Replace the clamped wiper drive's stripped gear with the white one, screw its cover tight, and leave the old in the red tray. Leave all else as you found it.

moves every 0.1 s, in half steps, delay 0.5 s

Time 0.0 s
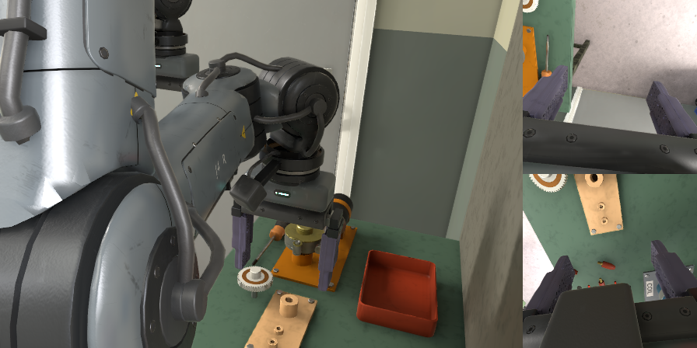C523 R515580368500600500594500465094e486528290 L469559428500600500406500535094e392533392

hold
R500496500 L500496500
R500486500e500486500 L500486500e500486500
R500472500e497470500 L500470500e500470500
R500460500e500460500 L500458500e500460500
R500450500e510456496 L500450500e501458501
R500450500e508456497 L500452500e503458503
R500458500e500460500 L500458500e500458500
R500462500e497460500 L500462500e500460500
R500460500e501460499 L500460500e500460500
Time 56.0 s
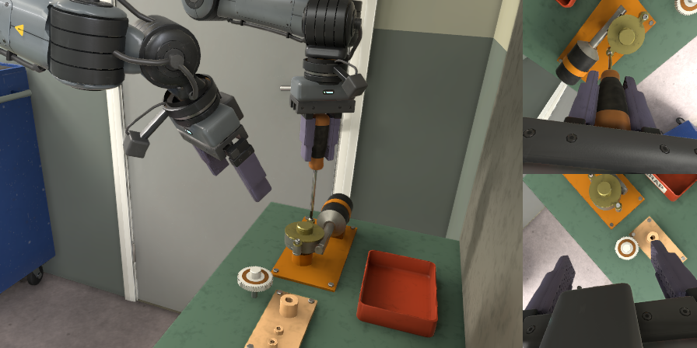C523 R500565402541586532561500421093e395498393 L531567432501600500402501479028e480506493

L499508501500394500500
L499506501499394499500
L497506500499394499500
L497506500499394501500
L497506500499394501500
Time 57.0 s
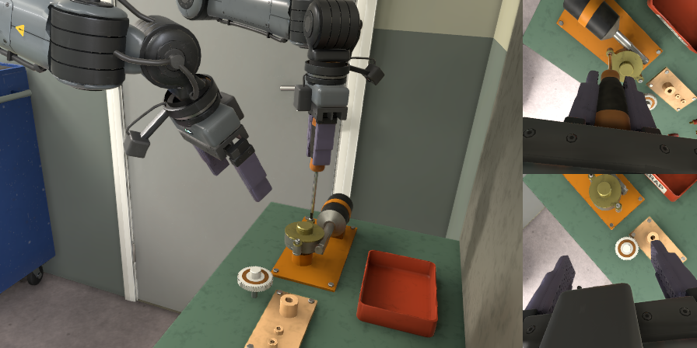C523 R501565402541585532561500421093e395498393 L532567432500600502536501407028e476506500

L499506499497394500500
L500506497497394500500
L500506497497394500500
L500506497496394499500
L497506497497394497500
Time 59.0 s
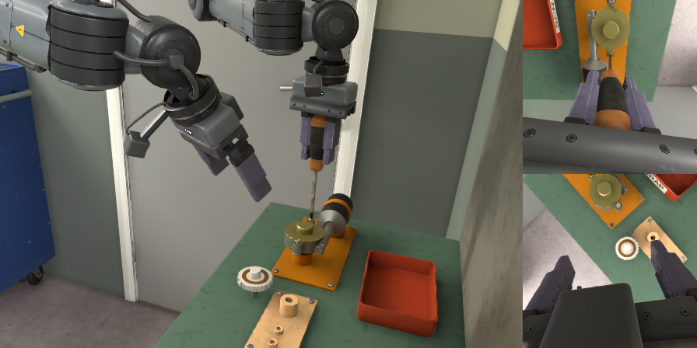C523 R500565402541585532561500421093e395498393 L531567432500600500409500541028e482506495

L499506501499394499500e493502496
L497506500500400500500e494500492
L497506500500438500500
L497506500500478500500
hold
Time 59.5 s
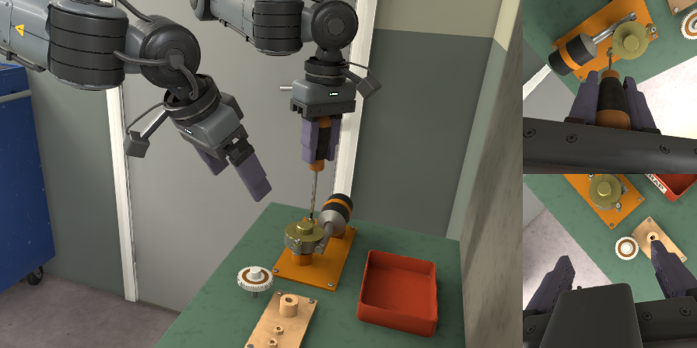C523 R500565402541585532561500421093e395498393 L532567432500600501422501437028e483506495

hold
L497500500
L497494500500508500500
L497492500500546500500
L500496500500588500500
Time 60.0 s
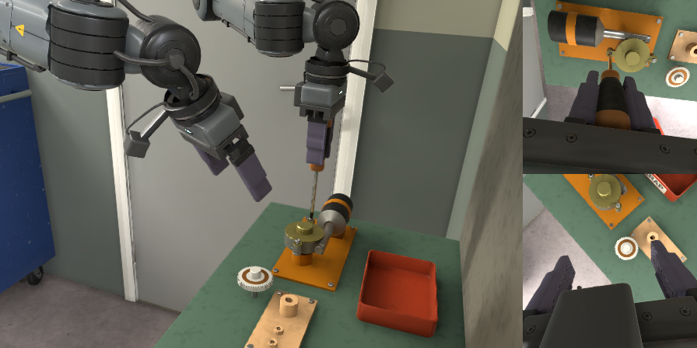C523 R500565402541585532561500421093e395498393 L532567432500600501460501408028e484506494

L500498500500604500500
L500498500500608500500
L501500499500608500500
L500500500499608501500
L500500500499608501500
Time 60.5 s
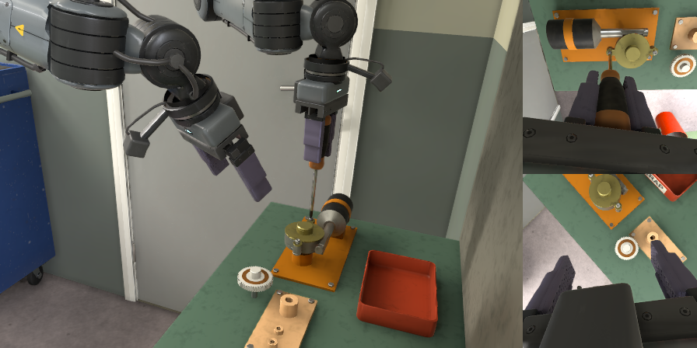C523 R500565402541585532561500421093e395498393 L531566432501600501431501428028e483506497

L500500500500608500500
L501500499500608500500
L500500500500608500500
L499498499500608500500
L500500500500608500500
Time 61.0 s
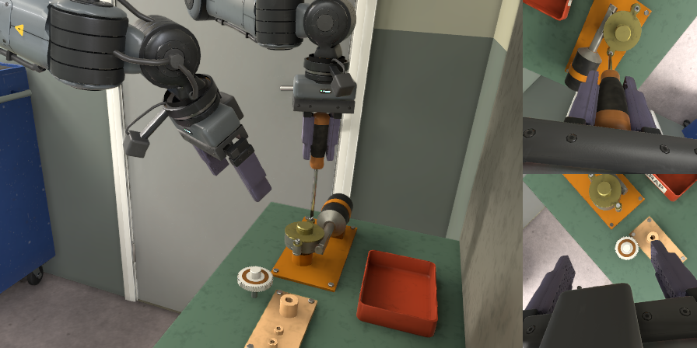C523 R500565402541585532561500421093e395498393 L531566432501600500403501524028e478506501

L500500500500608500500
L499500499500608500500
L499500499500608500500
L500500500501606501500
L500500500501608501500
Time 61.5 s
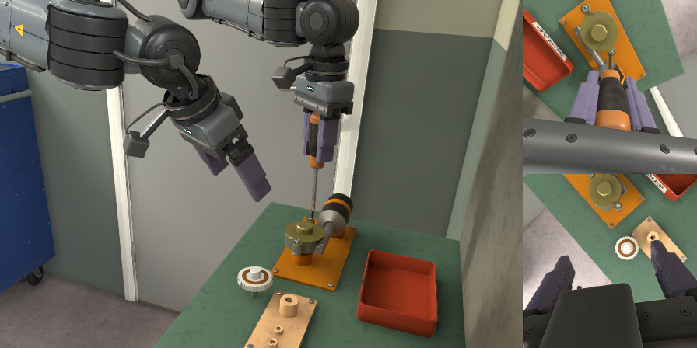C523 R500565402541585532561500421093e395498393 L532566432501600500472501596028e475506503

L500498500500608500500
L500498500500608500500
L500500500500608500500e508500477
L500500500500608500500
L500500500501608501500
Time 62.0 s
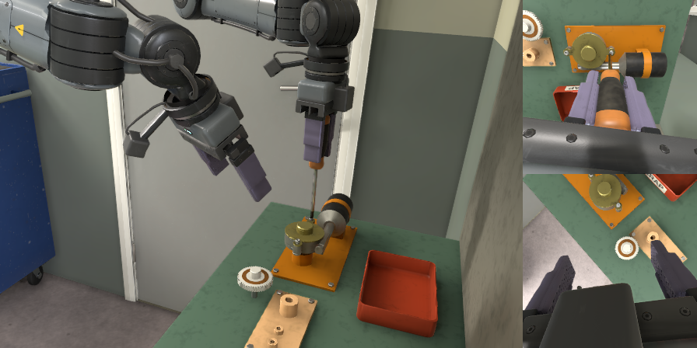C523 R500565402541585532561500421093e395498393 L531566432500600500561500579028e474506502

L499500501501608501500
L501498501500608500500
L500500500500608500500
L500500500500608500500e511498486
L501500499500608500500e504500493
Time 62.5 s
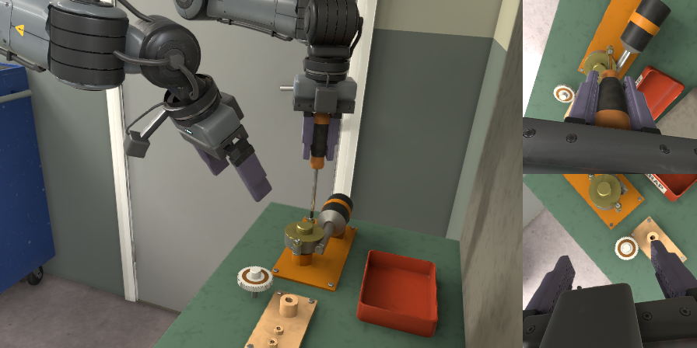C523 R500565402541586532561500421093e395498393 L531566432499600500597501477028e476506496

L500500500501608501500e501500499
L500500500500608500500e501500501
L500498500500600500500e501500504
L500500500501562499500
L499500499500522500500
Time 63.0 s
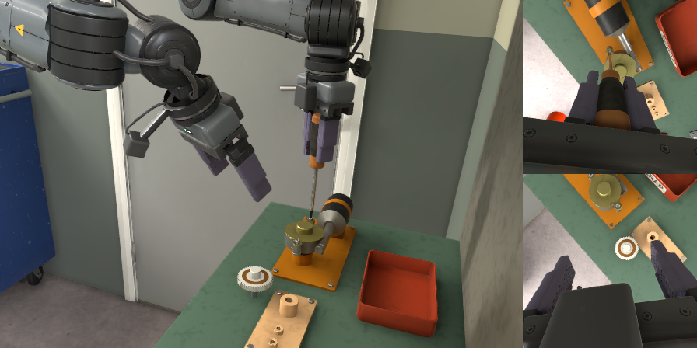C523 R500565402541585532561500421093e395498393 L531566432500600500529500404028e479506492

hold
hold
L501500501
hold
L501506501
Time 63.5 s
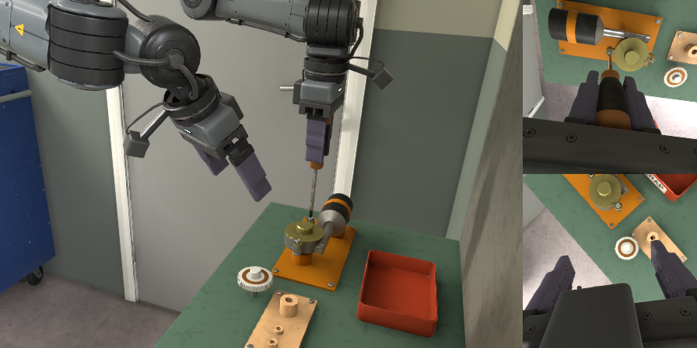C523 R500565402541585532561500421093e395498393 L531566432500600501460501408028e479506493

L500510500500492500500
L501506501500452500500
L500504500500412500500
L499504501500394500500
L499504501500390500500
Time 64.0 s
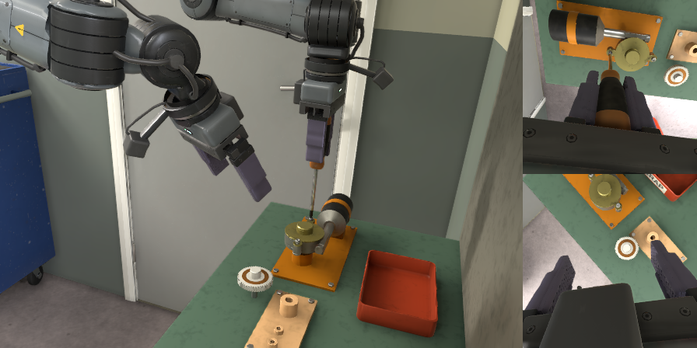C523 R500565402541585532561500421093e395498393 L532566432500600501460501408028e479506492

L499504499500390500500
L499504499499390501500
L499504499497390500500
L499504499499390499500
L499504499499390499500
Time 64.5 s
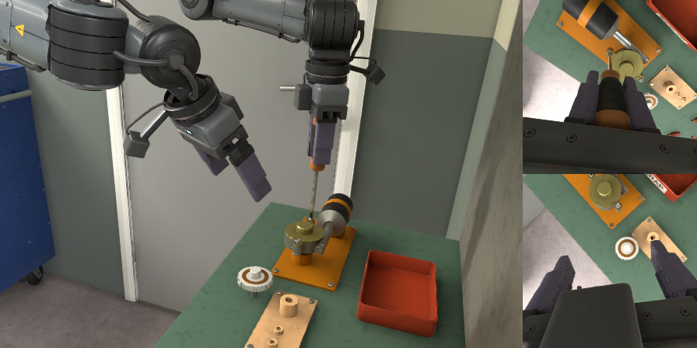C523 R500565402541585532561500421093e395498393 L532567432500600501535501406028e477506497

L499504499497390500500
L499504499497390500500
L500504497499390499500
L500504497499388499500
L500504497496388499500
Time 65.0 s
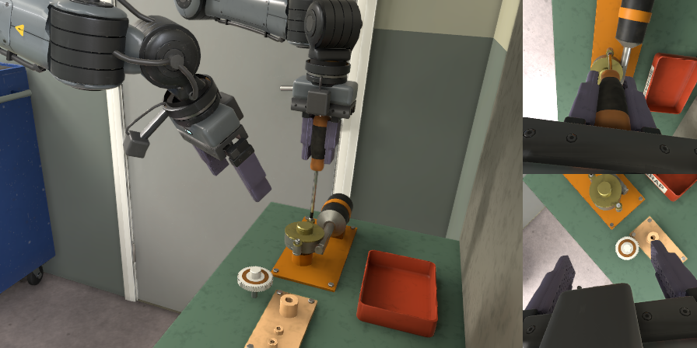C523 R500565402541586532561500421093e395498393 L532567432499600501596501473028e475506500

L499504499496390499500
L500504497497390497500
L501504499499390499500
L501504499499390499500
L501504499497390497500
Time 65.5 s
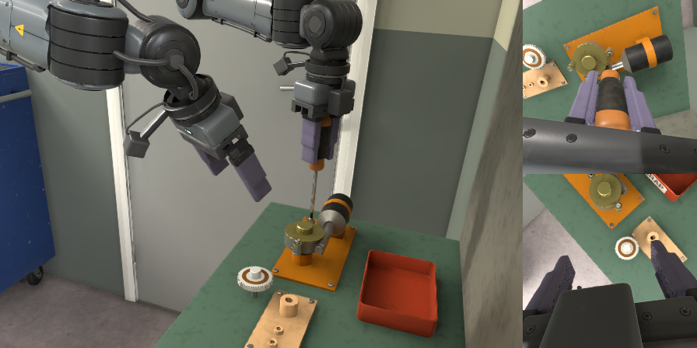C523 R500565402541585532561500421093e395498393 L531567432499600501571500570028e475506502

L501504499497390497500
L503506500499390499500
L503506500499390499500
L500506500500388497500
L501506501500390497500
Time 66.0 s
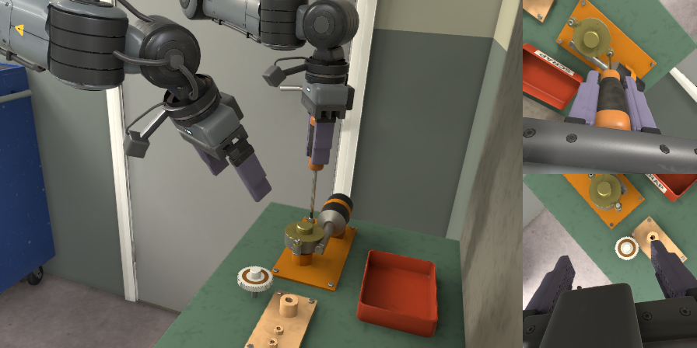C523 R500565402541585532561500421093e395498393 L531567432500600500466500594028e477506501

L500506503499390499500
L500506503499390499500e496500487
L499506501500390497500e493502499
L499506501500388497500e494502500
L499506501501388499500e497500497
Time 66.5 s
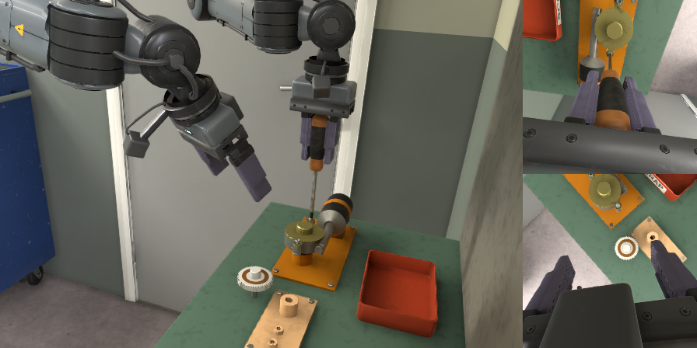C523 R500565402541586531561500421093e395498393 L531567432500600501401500517028e482506496

L499506501500398500500
L497506500500436500500e497500492
L497506500500478500500
hold
hold
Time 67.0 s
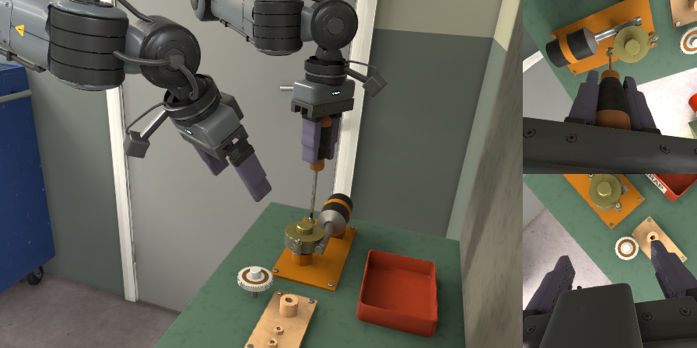C523 R500565402541586531561500421093e395498393 L532567432500600501429501430028e483506495

L499498501
L499492501500506500500
L497492500500546500500
L500496500500588500500
L500500500500606500500
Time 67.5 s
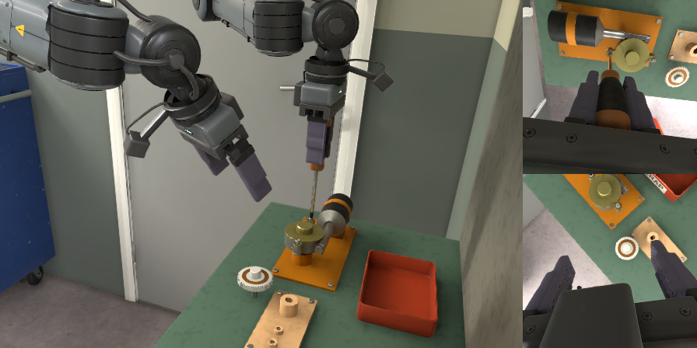C523 R501565402541585531561500421093e395498393 L532567432500600501460501408028e484506495

L501498499500608500500
L501498499500606500500
L500500500500608500500
L500500500499608501500
L500500500499608501500
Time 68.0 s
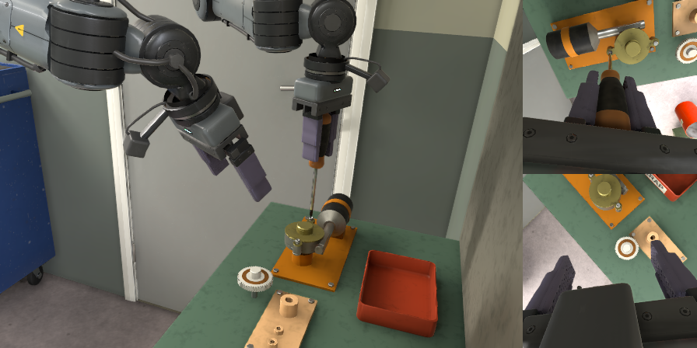C523 R500565402541586532561500421093e395498393 L531566432501600501424501435028e483506498

L500500500500608500500
L500500500500608500500
L500500500500606500500
L500500500500608500500
L500500500500608500500
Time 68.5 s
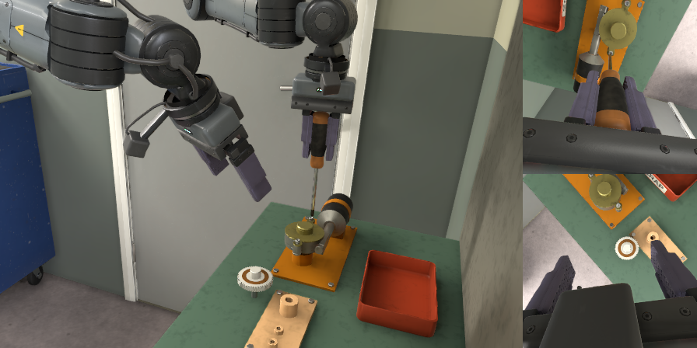C523 R500565402541585532561500421093e395498393 L532566432501600500406501533028e478506502

L500498500500608500500
L499498499500608500500
L500500500500608500500
L500500500501608501500
L500500500501608501500
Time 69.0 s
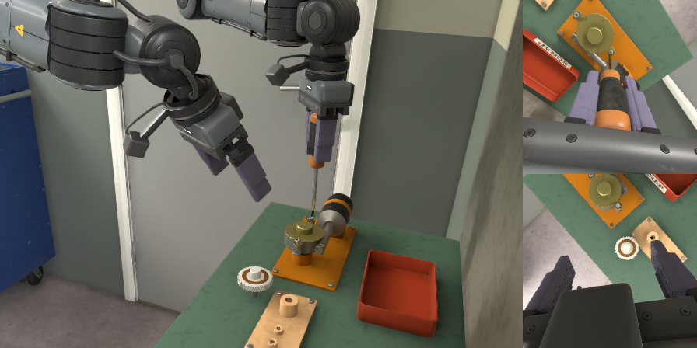C523 R500565402541585532561500421093e395498393 L532566432501600499492501600028e474506503

L501500499500608500500
L500500500500608500500
L500498500500608500500
L500498500500608500500
L500500500501608501500
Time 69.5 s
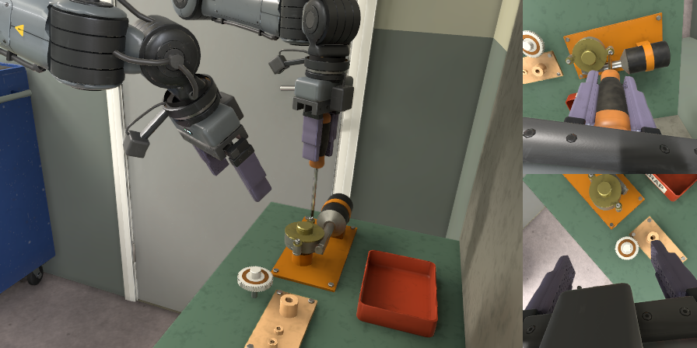C523 R500565402541585531561500421093e395498393 L531566432500600500582501557028e474507500

L501500501501608501500
L501500499500608500500e518498473
L500500500500606500500
L501500501500608500500e508498489
L500500500500608500500e501500501
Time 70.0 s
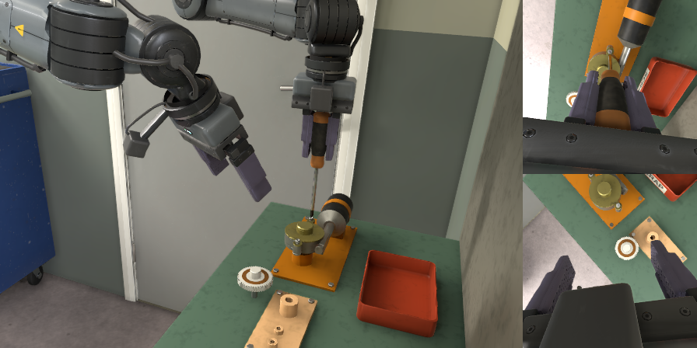C523 R500565402541586531561500421093e395498394 L531566432500600500594500467028e475506497

L499500501500608500500e501500504
L500498500500600500500e500500503
L500500500500562500500
L500500500500522500500
hold
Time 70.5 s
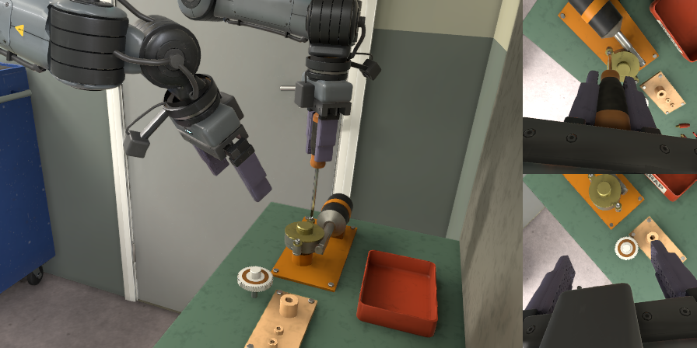C523 R500565402541586532561500421093e395498394 L532566432500600501508501400028e479506492

hold
L499506499
L499512499500492500500
L500508500500454500500
L500504500500412500500
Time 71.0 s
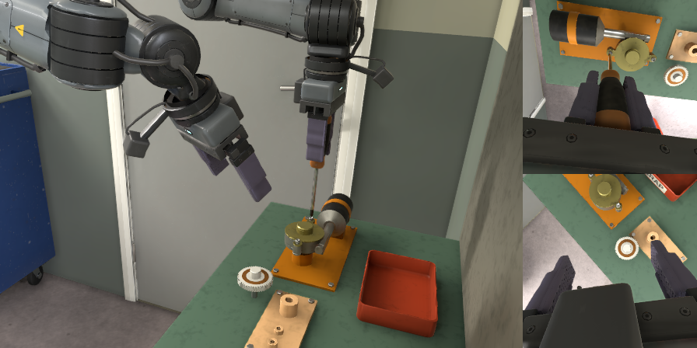C523 R500565402541585532561500421093e395498393 L532566432500600501460501408028e479506492

L499504501500394500500
L500504500497390500500
L499504499499390501500
L499504499497390500500
L499504499497388500500
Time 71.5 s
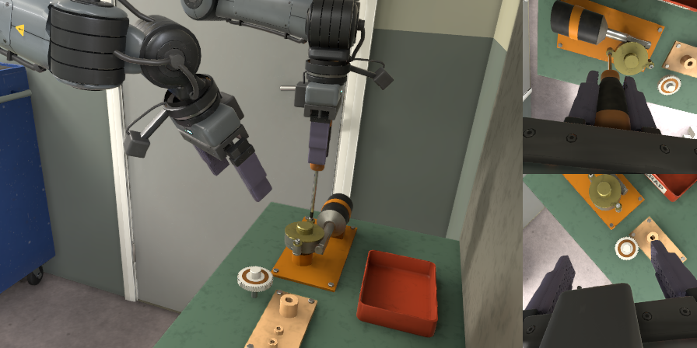C523 R500565402541585532561500421093e395498393 L532567432500600501484501401028e479506494

L499504499497390500500
L497504497497390500500
L497504497497390500500
L499504496497390500500
L499504496496390499500
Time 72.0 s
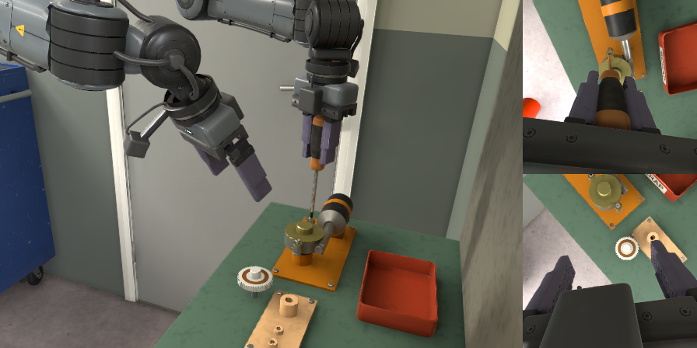C523 R500565402541585532561500421093e395498393 L532567432500600502577501436028e476506498

L500504497496390499500
L500504497496388499500
L500504497496388499500
L500504497496390499500
L501504496497390497500
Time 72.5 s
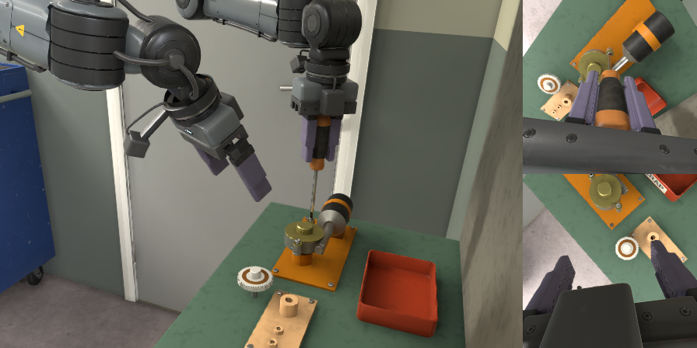C523 R500565402541585532561500421093e395498393 L531567432499600502594500535028e475506501

L501504496497390497500
L501504499496390499500
L503504500496390499500
L501504499497390497500
L501504499499390499500
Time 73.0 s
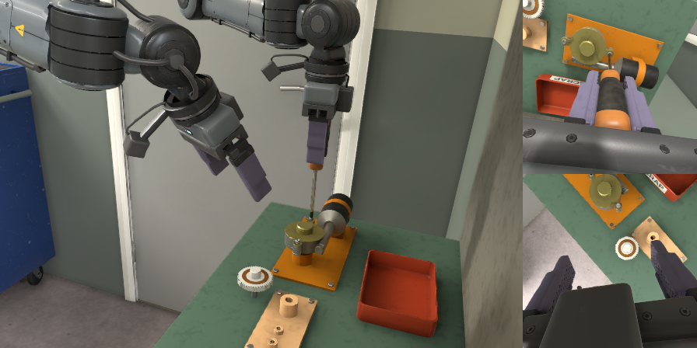C523 R500565402541585532561500421093e395498393 L531567432500600501506499600028e477506502

L501504499499390499500
L500504500499390499500
L500504500499390499500
L500504500499390499500e498500484
L499504501499390499500e494500494
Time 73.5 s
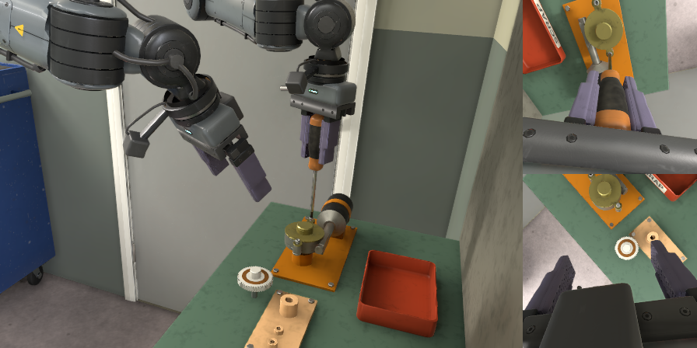C523 R500565402541586531561500421093e395498393 L531567432500600500417500556028e480506499

L499504501500388497500e493500499
L497506500501388499500e497500497
L499506501500398500500e497500494
L499506501500436500500
hold
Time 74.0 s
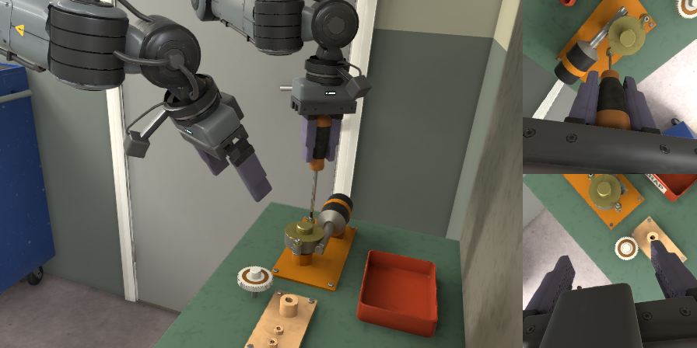C523 R500565402541585532561500421093e395498393 L532567432500600500410500456028e483506495

hold
hold
L497498500
L497492500500506500500
L497492500500542500500
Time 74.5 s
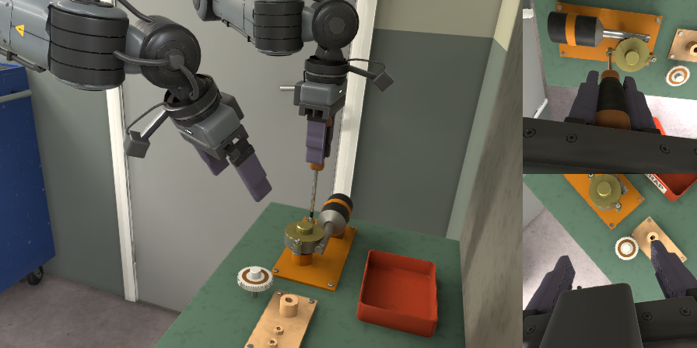C523 R501565402541585532561500421093e395498393 L532567432501600501460501409028e484506495

L501496501499582501500
L501498501499598501500
L501498499500602500500
L501500499500602500500
L500500500500600500500
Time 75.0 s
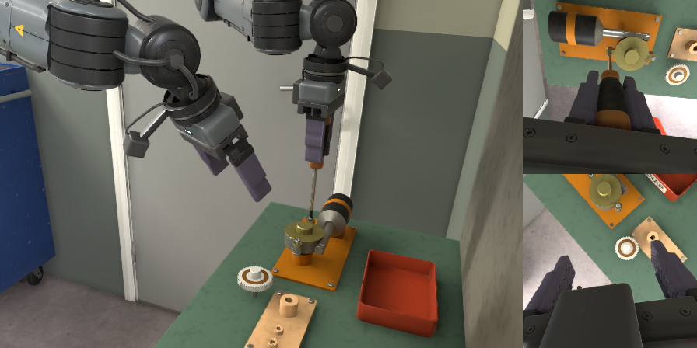C523 R500565402541585532561500421093e395498393 L531566432501600501447502415028e485506497

L500500500500600500500
L500500500500600500500
L500500500500602500500
L500500500500602500500
L500500500500600500500
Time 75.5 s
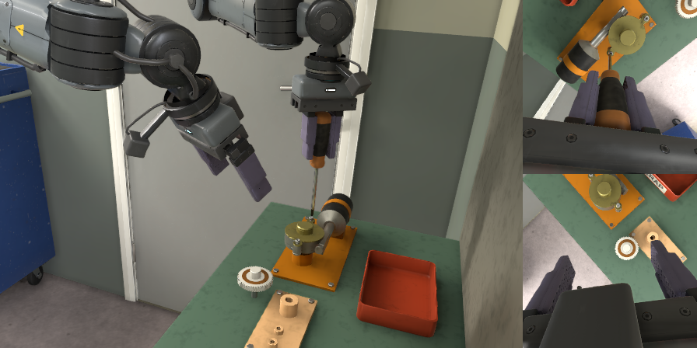C523 R500565402541585532561500421093e395498393 L531566432501600500400501495028e480506501

L501498499500600500500
L500500500500602500500
L500500500500602500500
L500500500501600501500
L501498499501592501500
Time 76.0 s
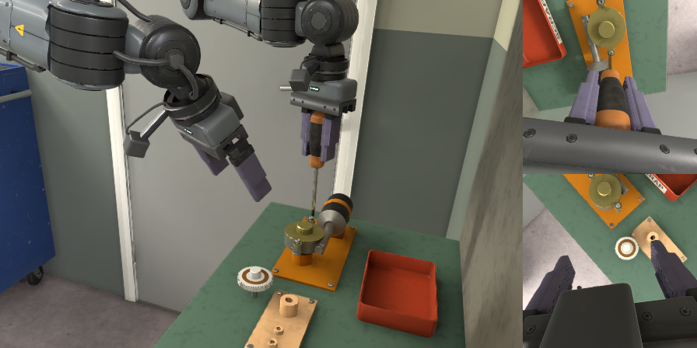C523 R500565402541585532561500421093e395498393 L532566432501600500433501574028e477506503

L501498499500558500500
hold
hold
hold
L497502503
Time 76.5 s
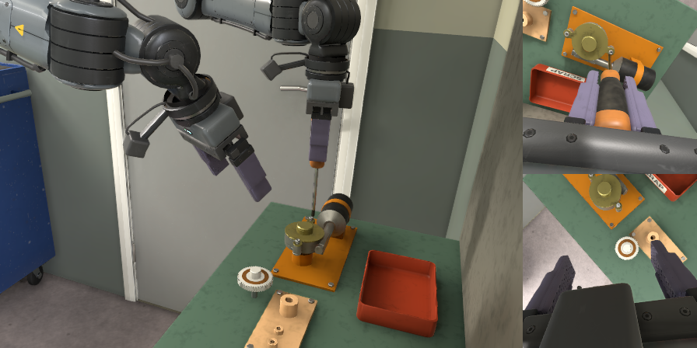C523 R500565402541585532561500421093e395498393 L532566432500600500523500597028e474506503

L494504506
L497508506
L501510501500492500500
L500508500500454500500
L500506500500414500500
L500506500499394499500
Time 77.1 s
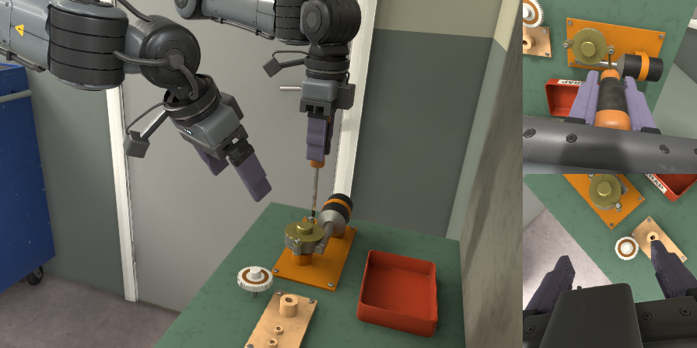C523 R500565402541585532561500421093e395498393 L531566432500600499539500592028e474506502

L500506500499390499500
L501506501499390499500
L501506501500390500500
L501506501500390500500
L500506503501390499500
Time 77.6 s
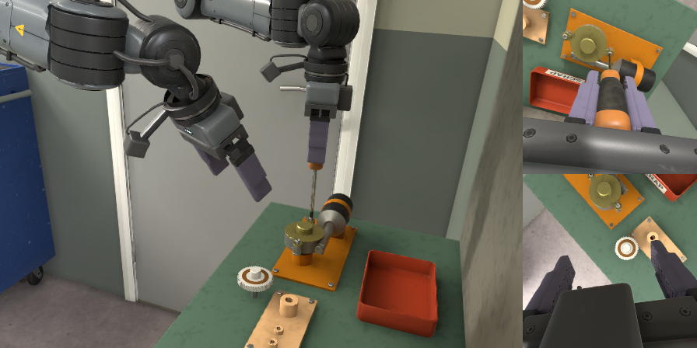C523 R500565402541585532561500421093e395498393 L531567432500600500496500600028e474506503

L500506503501390499500
L500506503501390499500
L501506501501390499500e510500490
L500506500501390499500
L499506501500390500500
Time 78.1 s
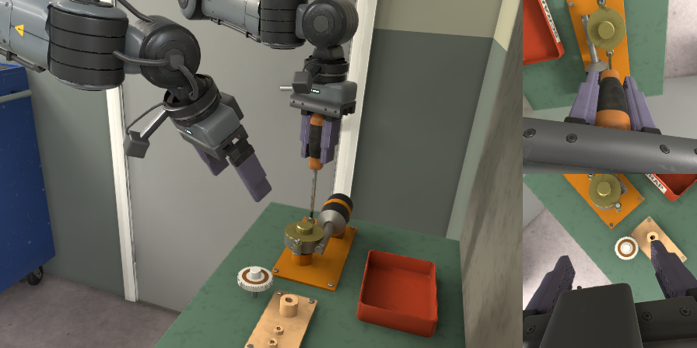C523 R500565402541585531561500421093e395498393 L531567432500600500417500556028e476506502

L499506501500398500500
L499506501500436500500
hold
hold
L497498500
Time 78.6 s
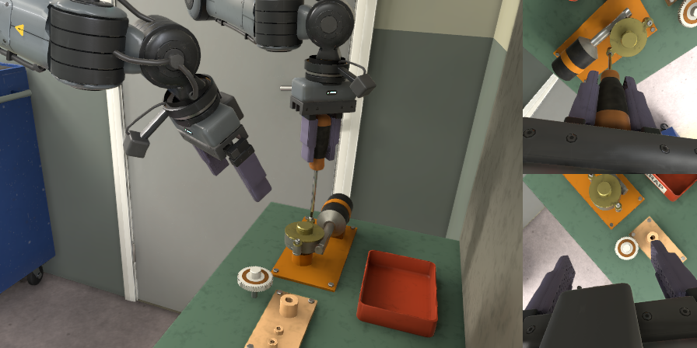C523 R500565402541585532561500421093e395498393 L531567432501600500415501447028e481506497

L497492500503506500500
L500492500501546501500
L501496501500588500500
L497498500500604500500
L500500500500608500500
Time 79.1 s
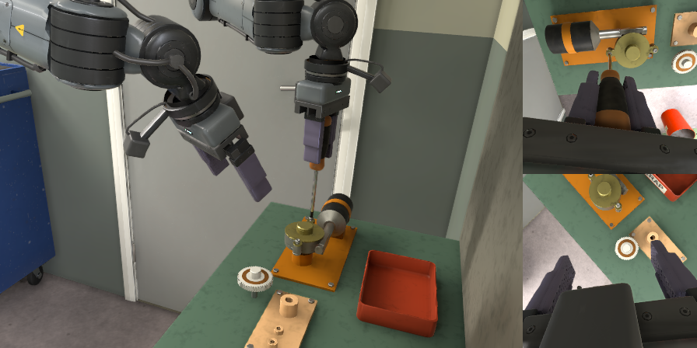C523 R500565402541585532561500421093e395498393 L532567432501600500441500419028e482506496

L503500500500608500500
L500500500500608500500
L500500500500608500500
L500500500499606501500
L499498499499608501500
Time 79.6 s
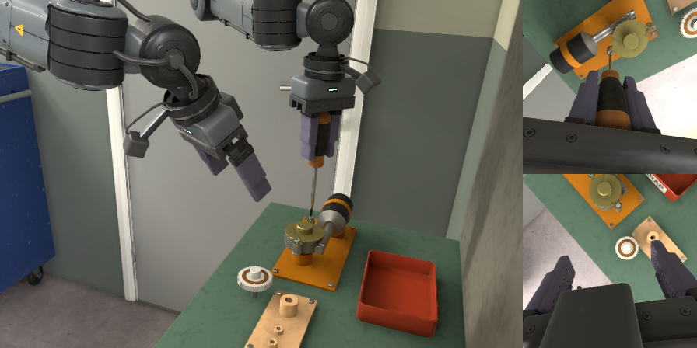C523 R500565402541586532561500421093e395498393 L531565432501600501407501463028e482506500

L499498499500608500500
L500500500500608500500
L500500500500608500500
L499500501500608500500
L500498500500608500500
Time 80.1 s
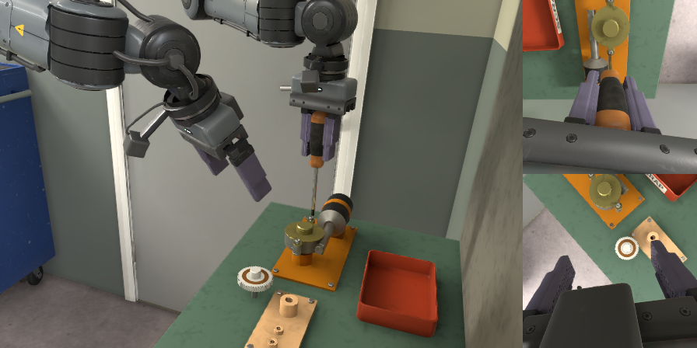C523 R500565402541585532561500421093e395498393 L531566432501600500428501569028e476506503

L500498500500608500500
L500500500500608500500
L499502501501608501500
L500500500500608500500
L500498500500608500500
